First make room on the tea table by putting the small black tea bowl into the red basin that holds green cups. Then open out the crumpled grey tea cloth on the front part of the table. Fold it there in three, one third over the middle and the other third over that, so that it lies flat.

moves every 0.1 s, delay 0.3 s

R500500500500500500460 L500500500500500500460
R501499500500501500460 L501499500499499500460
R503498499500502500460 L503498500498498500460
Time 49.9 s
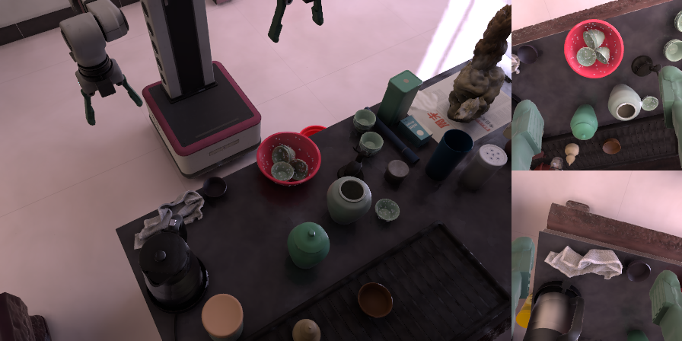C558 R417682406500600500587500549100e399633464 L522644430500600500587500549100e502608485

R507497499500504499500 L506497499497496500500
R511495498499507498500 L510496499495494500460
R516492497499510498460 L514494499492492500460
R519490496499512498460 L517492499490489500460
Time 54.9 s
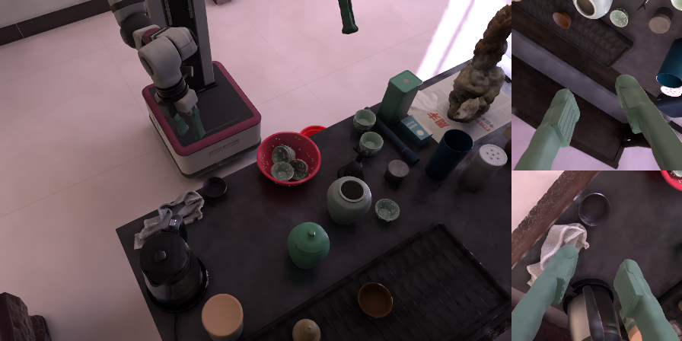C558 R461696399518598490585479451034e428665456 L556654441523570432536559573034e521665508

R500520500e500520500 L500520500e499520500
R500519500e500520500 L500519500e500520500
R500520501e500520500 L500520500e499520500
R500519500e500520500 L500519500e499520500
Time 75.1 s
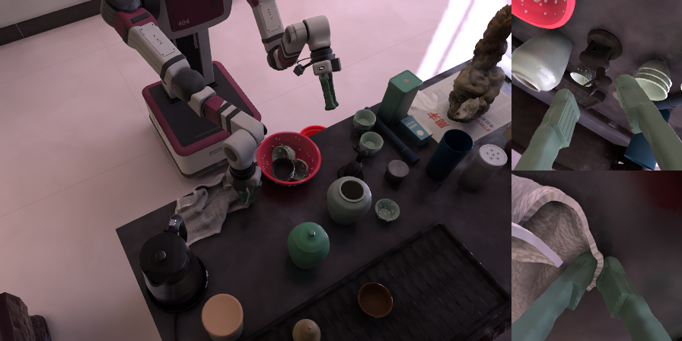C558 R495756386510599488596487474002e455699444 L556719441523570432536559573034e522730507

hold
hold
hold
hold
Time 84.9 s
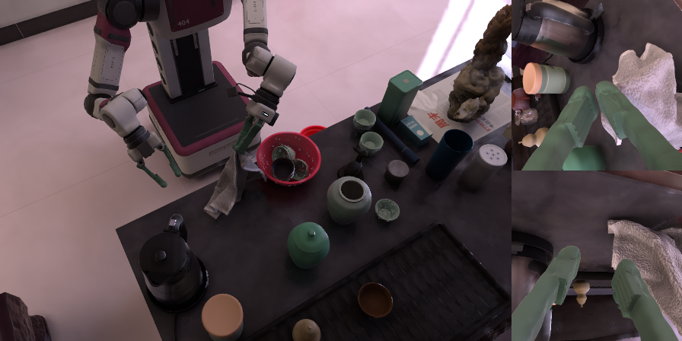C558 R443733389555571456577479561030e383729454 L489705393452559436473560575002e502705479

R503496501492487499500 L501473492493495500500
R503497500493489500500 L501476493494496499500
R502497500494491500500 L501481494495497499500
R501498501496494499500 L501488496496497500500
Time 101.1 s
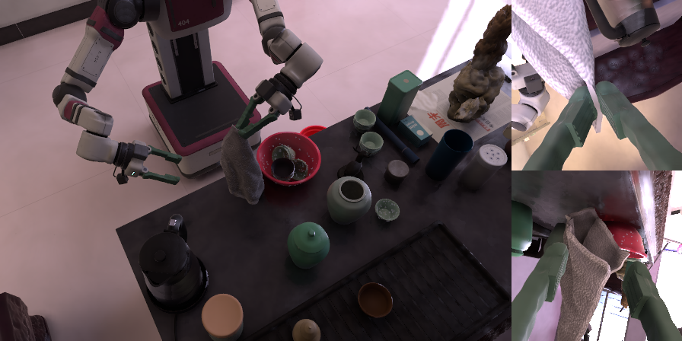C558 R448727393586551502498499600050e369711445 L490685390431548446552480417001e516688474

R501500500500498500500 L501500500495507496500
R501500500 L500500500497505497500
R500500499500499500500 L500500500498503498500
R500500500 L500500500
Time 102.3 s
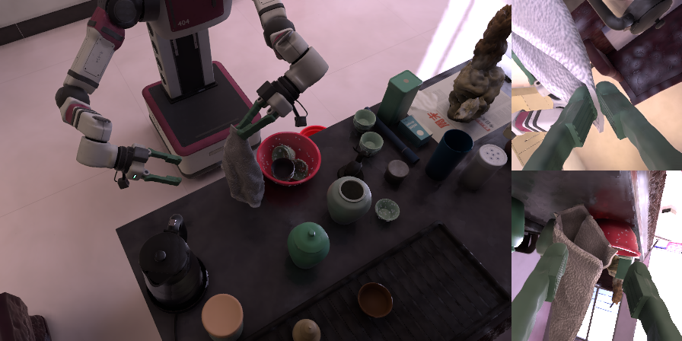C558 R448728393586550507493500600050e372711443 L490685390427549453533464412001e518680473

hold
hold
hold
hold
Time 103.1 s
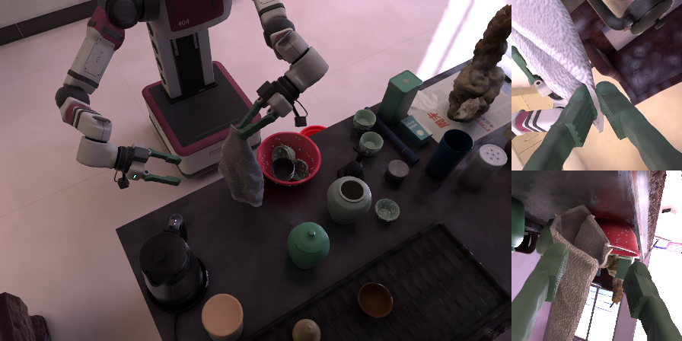C558 R448728393586550507493499600050e372711443 L490685390427549453533465412001e518680473

hold
hold
hold
hold
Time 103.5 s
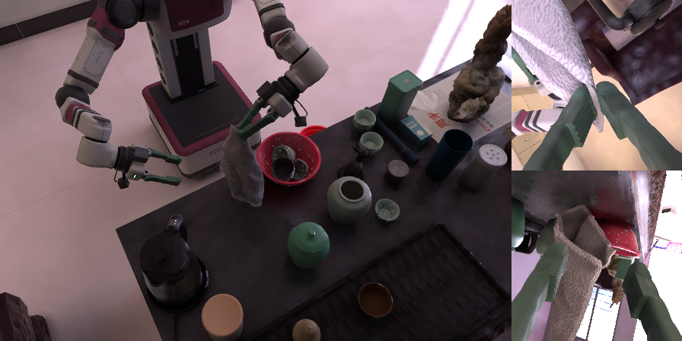C558 R448728393586550507493499600050e372711443 L490685390427549453533465412001e518680473

hold
hold
hold
hold
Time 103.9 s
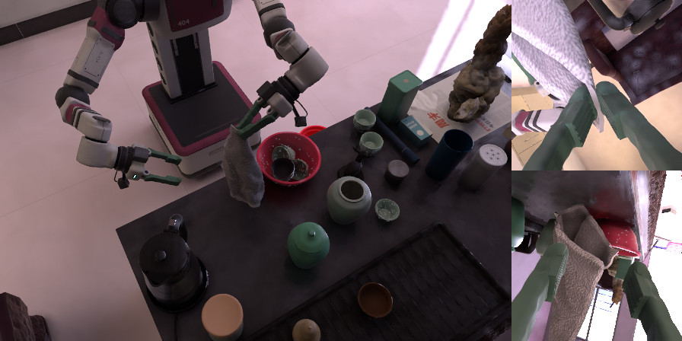C558 R448728393586550507493499600050e372711443 L490685390427549453533465412001e518680473

hold
hold
hold
hold
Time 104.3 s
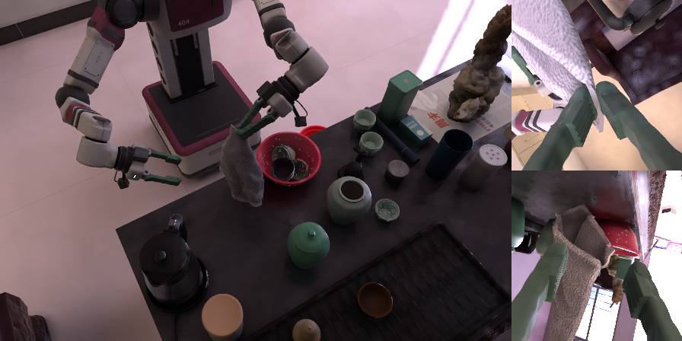C558 R448728393586550507493499600050e372711443 L490685390427549453533465412001e518680473

hold
hold
hold
hold
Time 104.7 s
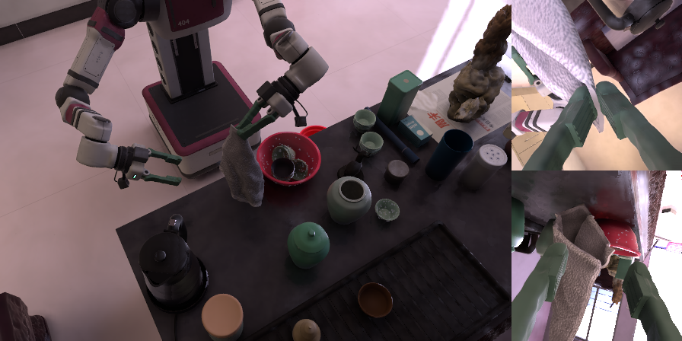C558 R448728393586550507493499600050e372711443 L490685390427549453533465412001e518680473

hold
R502500503500502500500
R505501506500503500500
R508501512499506500500
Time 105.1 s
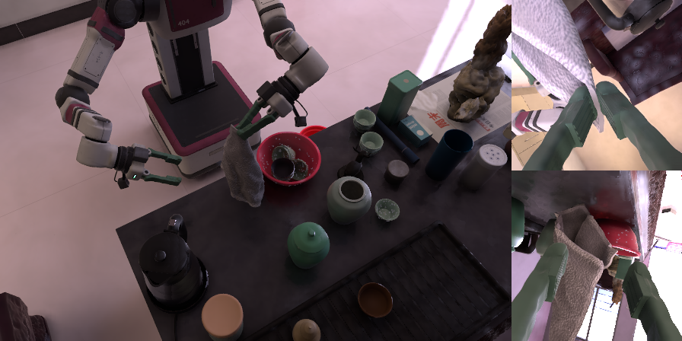C558 R448728393586550507493499600050e372711443 L490685390427549453533465412001e518680473

R512502517499509500500
R518502523500512500500
R523502527500514499500
R525502528500515499500
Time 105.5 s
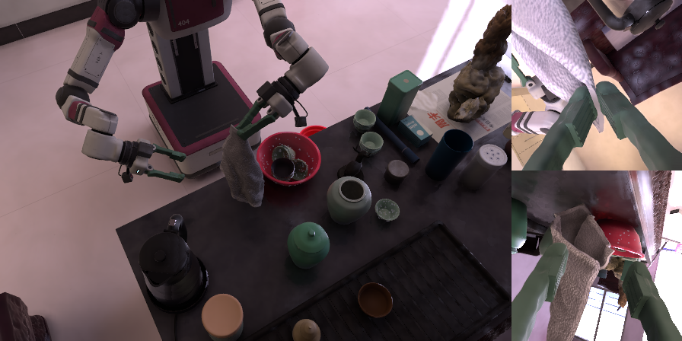C558 R451728397586551500500500600050e370714446 L490685390427549453533465412001e518680473

R525502527500515499500
R522501522500513500500
R518501516500511500500
R514501511500508500500
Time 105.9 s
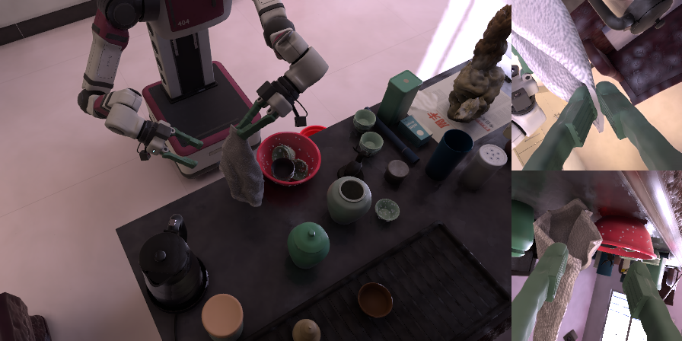C558 R461729408585550482521500598050e377729458 L490685390427549453533465412001e518680473

R509501507500504501500
R504501504
R501501501500501500500
R500500500
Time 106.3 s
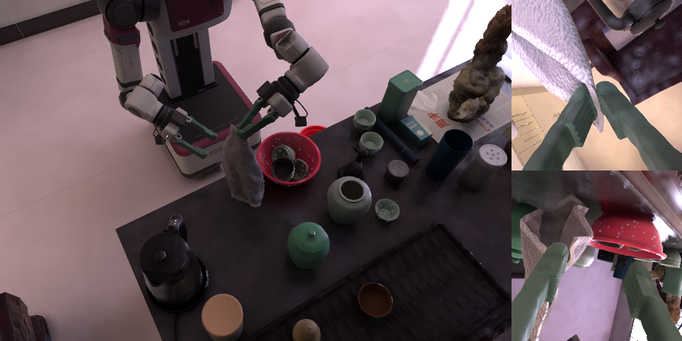C558 R469729415581549469535500594050e402742473 L490685390427549453533465412001e518680473

hold
hold
hold
hold
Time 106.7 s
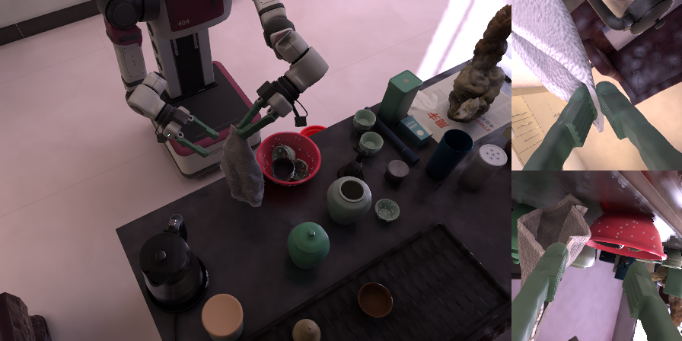C558 R469730415581550468536500593050e406743476 L490685390427549453533465412001e518680473

R500500499501499499474
R500500497503499498500
R500501494506498496500
R500501491508497494500
R499501489510497493500
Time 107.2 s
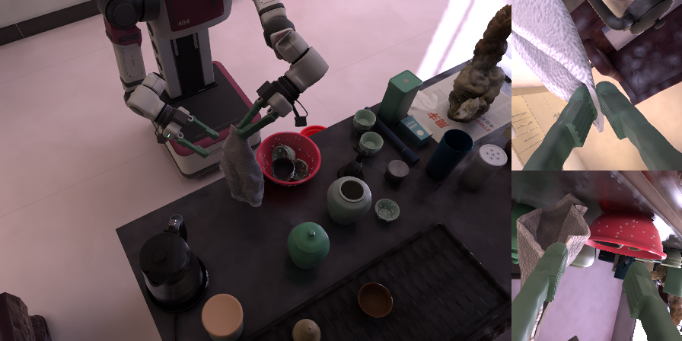C558 R469730415581549470536499593050e405743475 L490685390427549453533465412001e518680473

R499501488511497492500
R500501487512497491500
R501501488511497492500
R503502490508497494500
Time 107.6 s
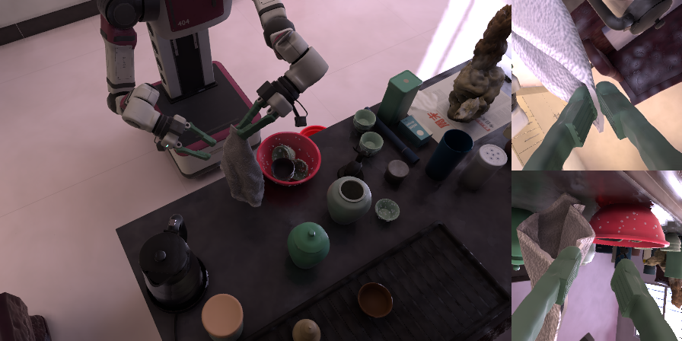C558 R469730411587545479531483594025e394739467 L490685390427549453533465412001e518680473

R506503492506498495500
R510504495504499497500
R513505498
R514505499
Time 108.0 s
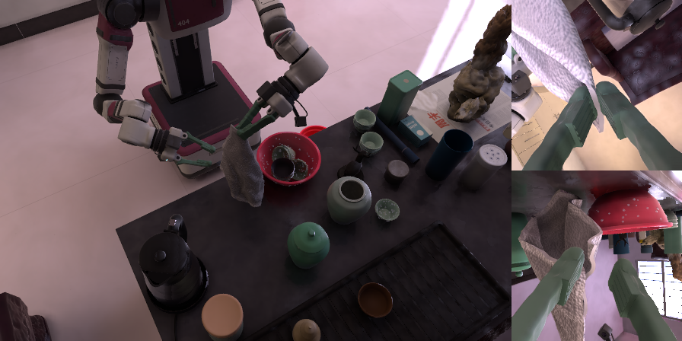C558 R470731406592537490524466591024e387734460 L490685390427549453533465412001e518680473

R514506499
R513505499
R511504499
R508503499
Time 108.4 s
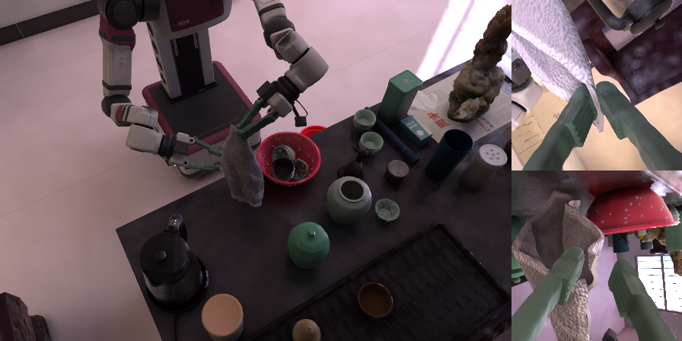C558 R476734404593536491523464590024e393735459 L490685390427549453533465412001e518680473

R505502500
hold
hold
R500499500
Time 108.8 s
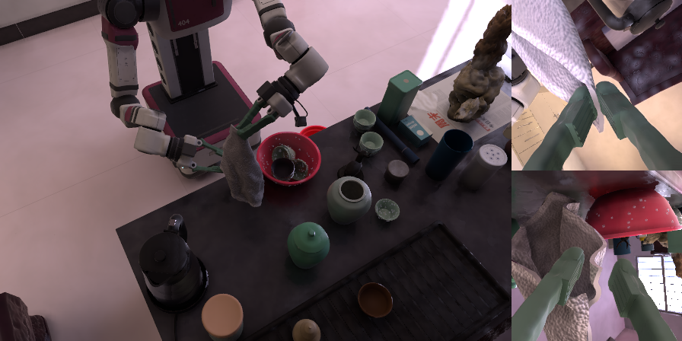C558 R480735404593536491523464590024e399736460 L490685390427549453533465412001e518680473

hold
R500500500500500500476
R500500500
hold
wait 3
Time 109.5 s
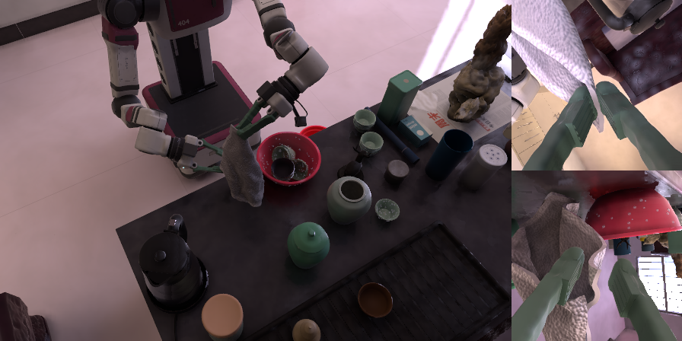C558 R480735404593536491523464590024e400737460 L490685390427549453533465412001e518680473

hold
hold
hold
hold
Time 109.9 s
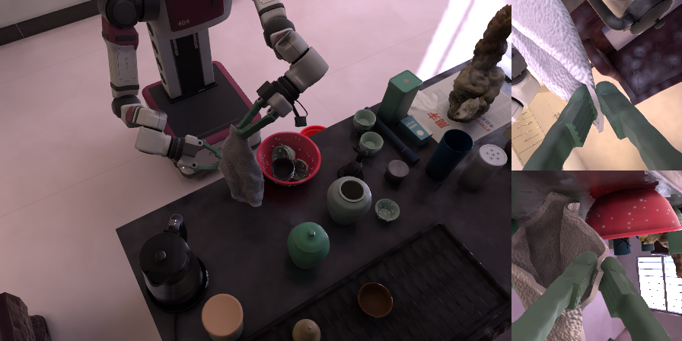C558 R480735404593536491523464590002e400737460 L490685390427549453533465412001e518680473

hold
hold
hold
hold
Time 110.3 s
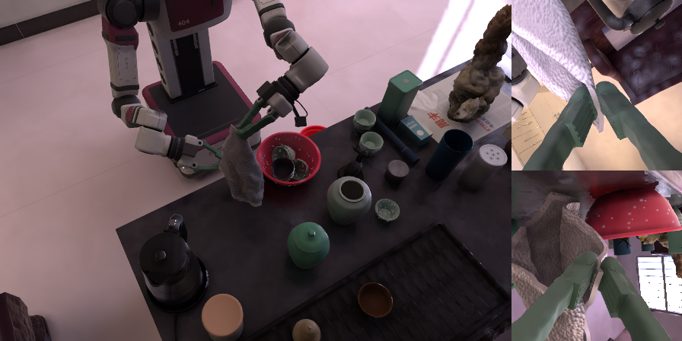C558 R480735404593536491523464590002e400737460 L490685390427549453533465412001e518680473

hold
hold
hold
hold
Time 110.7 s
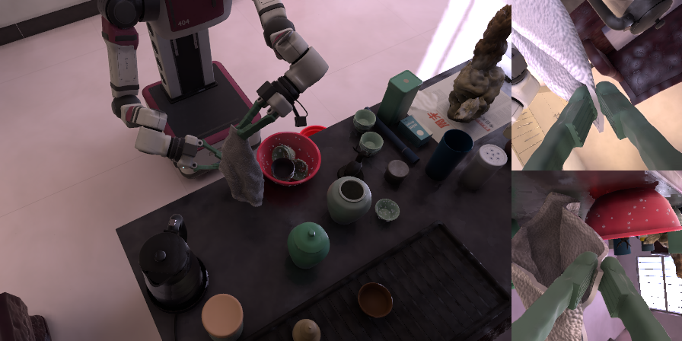C558 R480735404593536491523464590002e400737460 L490685390427549453533465412001e518680473

hold
hold
hold
hold
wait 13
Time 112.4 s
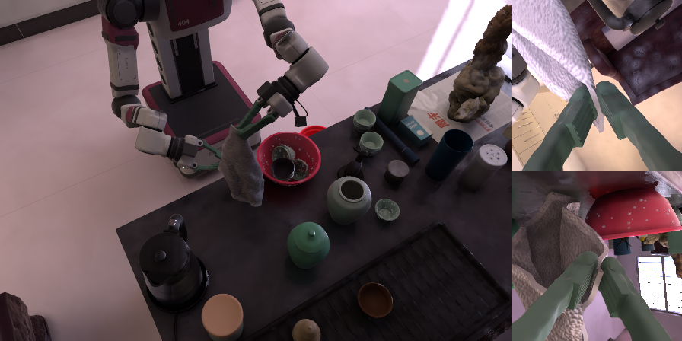C558 R480735404593536491523464590002e400737460 L490685390427549453533465412001e518680473

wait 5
L500499500501499500500
R500499500 L501499500502498501500
R499498500499500500500 L501499500504496503500
R499497499498501500500 L502499500506493505500
R499497499497501500500 L502499500507490507500
R499497500497500501500 L503499500509489508500
R499496499497500501500 L504498500510488509500
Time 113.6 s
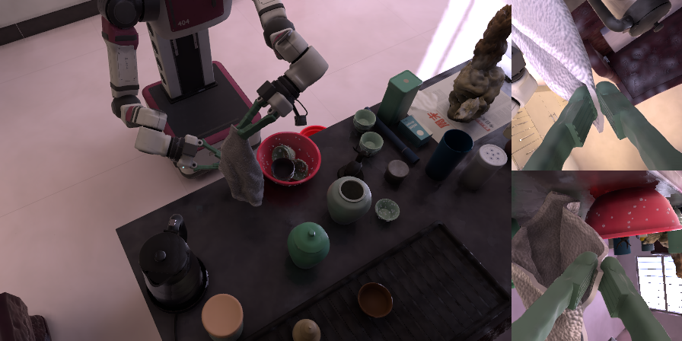C558 R480735404593536491523464591002e400737460 L490685389428550452537468413001e518680473

R499496499496501501500 L504498500510487509500
R499496499496501501500 L503498500510487509500
R499496499497500500500 L503499500511487509500
R499496499497500500500 L504498500511487510500
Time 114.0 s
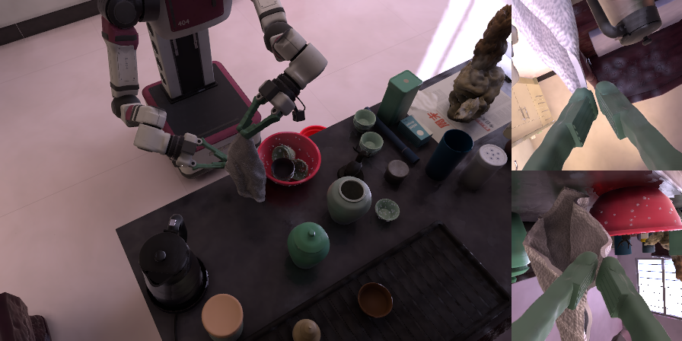C558 R480734403592537489524468592002e400737460 L492684389431548446554485417001e518685474

R499496499496501501500 L504498500510487510500
R499496499496501501500 L504499500510487509500
R499496499497500501500 L503499500511487509500
R498496498496500501500 L504499500510487509500
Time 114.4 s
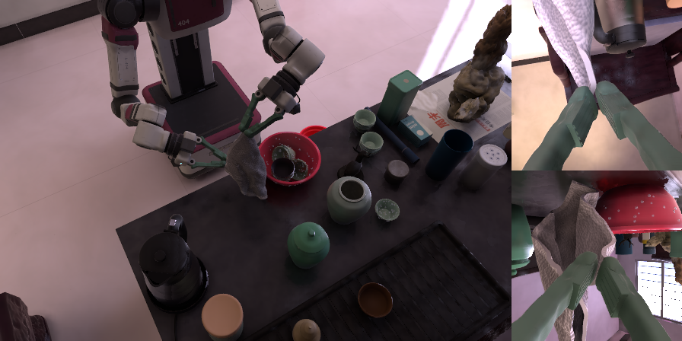C558 R479732403592537486525473593002e400737460 L493683389435548441570506429001e517688474

R498495496494501502500 L505499500509487510500
R497494494492501504500 L506500499509487510500
R496493492491500505500 L507501498509487511500
R494492490490501505500 L507502497508487511500
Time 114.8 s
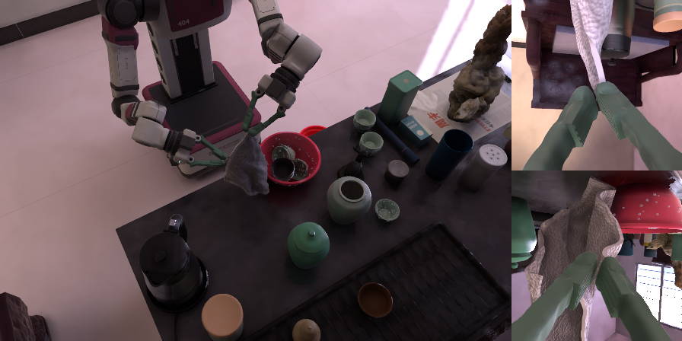C558 R479730402591537483526479594002e400737460 L495683389441549436580526447001e516691475

R494492489488501506500 L508502497507486511500
R494492489488501507500 L508502498507486511500
R494491489488501507500 L508503498507487512500
R494491488487500507500 L508503497507487512500
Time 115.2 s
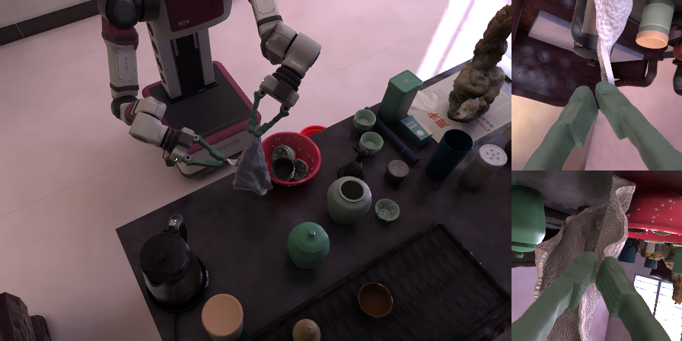C558 R477727399588541477528493596002e400736458 L498683388446549431583546468001e515692475

R494491488487500507500 L508503497507486511500
R493492488488501506500 L508503497507486511500
R494492488488501506500 L508503497507487511500
R494491488488501507500 L508503497507487511500
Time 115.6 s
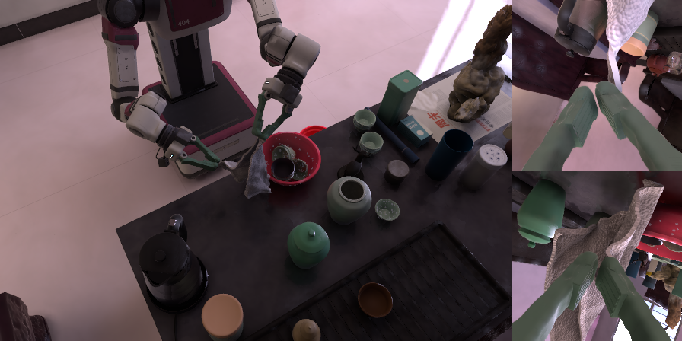C558 R474723394584545469528515595002e401734455 L502684387453548426578562491001e515695476

R494491488488501507500 L508503497506486512500
R495491487488501508500 L508503497506486512500
R497490485488500509500 L508504496506486512500
R499489482488500509500 L509504495505486512500
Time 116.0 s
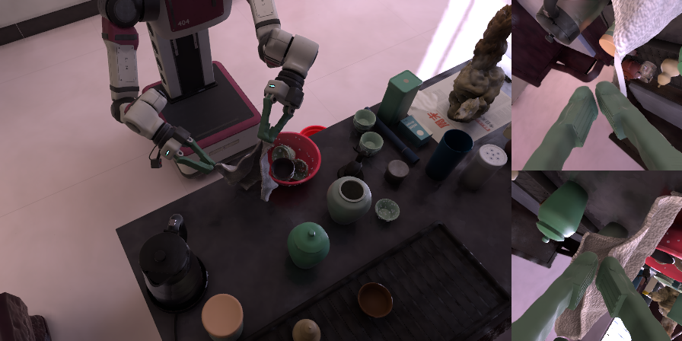C558 R471720389578547459526534590002e402732452 L505686386460549422566574513001e514696476

R500488480489500510500 L509505495503486512500
R502488479490500511500 L508506494503486512500
R503487478490500512500 L508506494503486512500
R503487477489500513500 L508505494502486512500
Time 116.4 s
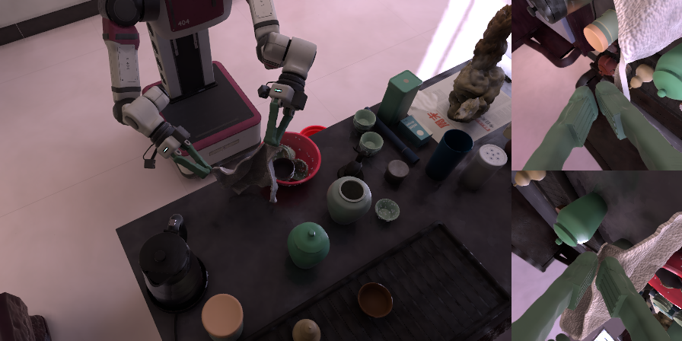C558 R469715382572549451520553582002e406730448 L509687384468549419546583532001e512697476

R503487476489500513500 L509506494502486512500
R504487476489500512500 L509506493502485512500
R503487477489500512500 L508506493502485512500
R503486477489500512500 L508505494502486512500
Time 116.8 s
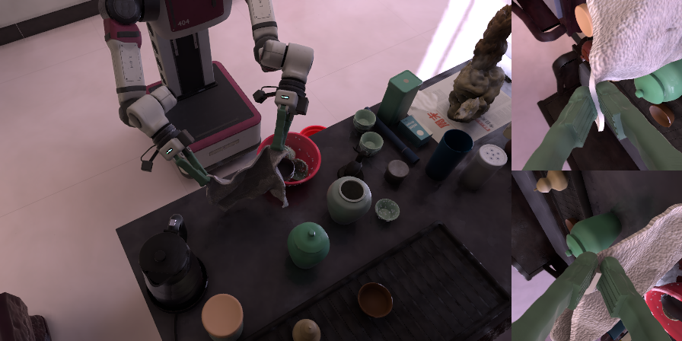C558 R470710372563553444509567573002e413723441 L512690381477548415522587543001e510699477

R503486477490500512500 L508505494503486512500
R503487477490500512500 L508506494502486512500
R503488478490500511500 L508506495502487512500
R503489481491500510500 L507505495502488510500
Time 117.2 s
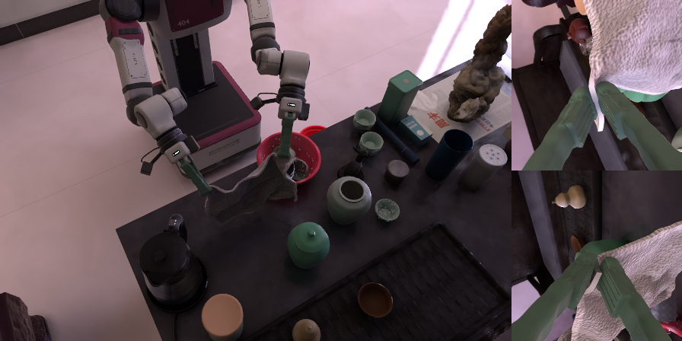C558 R472704361553555435494578562001e421716436 L516693378487547413496587548001e508699476

R503491485493500508500 L506503496502491508500
R501493490495500505500 L503502498501494505500
R500496494497500503500 L502502499500496503500
L501501499500498502500
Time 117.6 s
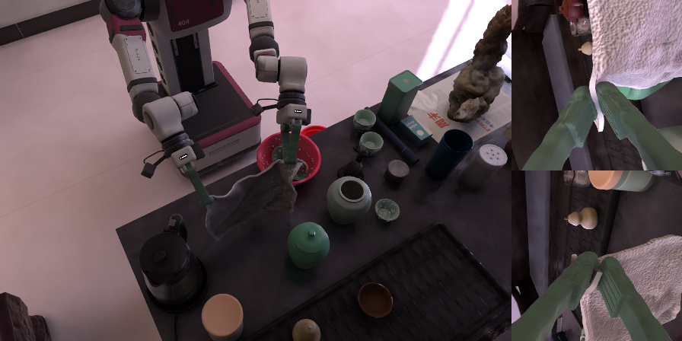C558 R473699352544554428480584551001e428709433 L520695375496549413471583548001e507697475

hold
hold
hold
hold
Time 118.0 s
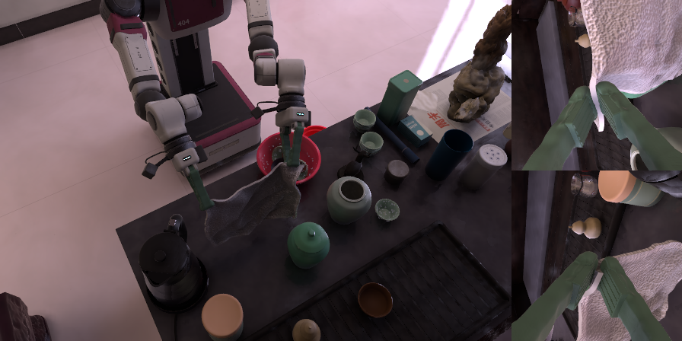C558 R473697348541553426475585547001e430706432 L521696375499550413464581547001e507696475

hold
hold
hold
hold
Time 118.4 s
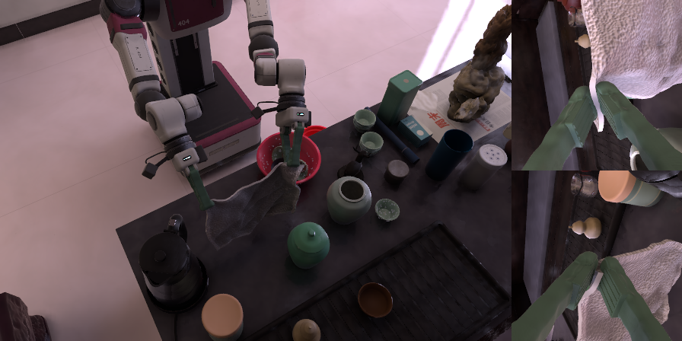C558 R473697348541553426475585547001e430706432 L521696375499550413464580547001e507696475

hold
hold
hold
hold
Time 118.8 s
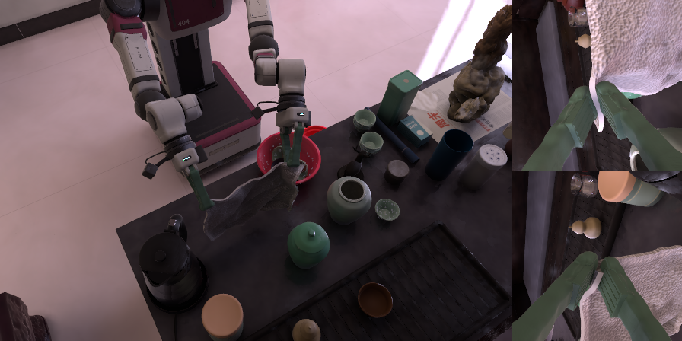C558 R473697348541553426475585547001e430706432 L521696375499550413464580547001e507696475

hold
hold
hold
hold
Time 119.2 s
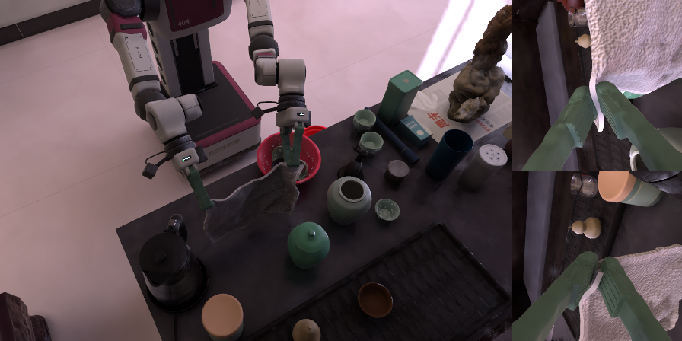C558 R473697348541553426475585547001e430706432 L521696375499550413464580547001e507696475

hold
hold
hold
hold
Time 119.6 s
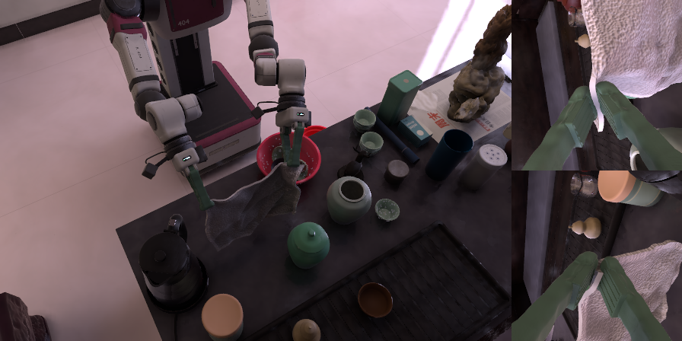C558 R473697348541553426475585547001e430706432 L521696375499550413464580547001e507696475

hold
hold
hold
hold
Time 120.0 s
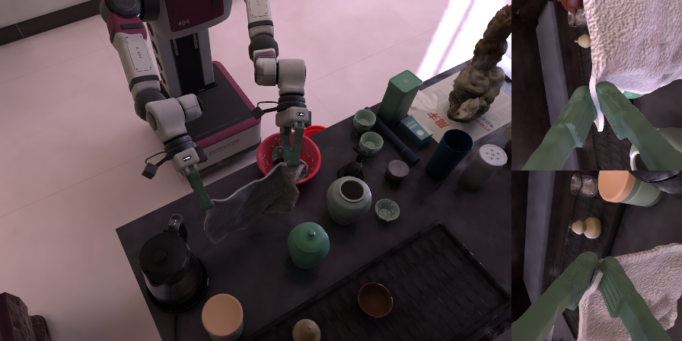C558 R473697348541553426475585547001e430706432 L521696375499550413464580547001e507696475

hold
hold
hold
hold
